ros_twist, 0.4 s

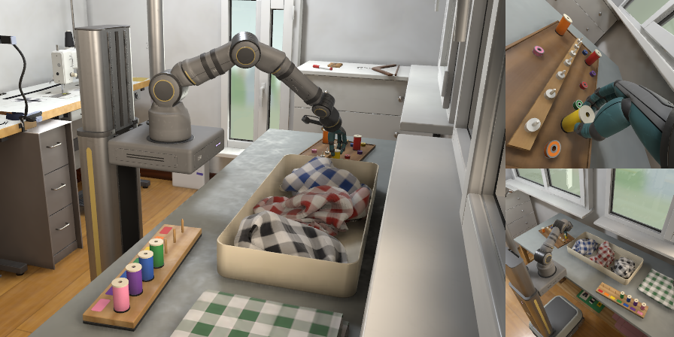R 547 296 60, 2 5 -100, 43 90 5, 24, tips 13 20 104, 20 57 105, 5 56 105. Base. Camera 774 -1443 580, -28 91 -32, 95 30 2

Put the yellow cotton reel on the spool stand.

twist: {linear: {x: -0.001, y: -0.030, z: 0.177}, angular: {x: 0.00, y: 0.00, z: -0.12}}
gripper: {position: 0.008}
thumb: {thumb_x: 0.000, thumb_y: 0.010, thumb_z: -0.003}
index: {index_x: -0.001, index_y: -0.007, index_z: -0.002}
middle: {middle_x: 0.000, middle_y: -0.008, middle_z: -0.003}
cmd_vel: {linear: {x: 0.000, y: 0.000}, angular: {z: 0.000}}
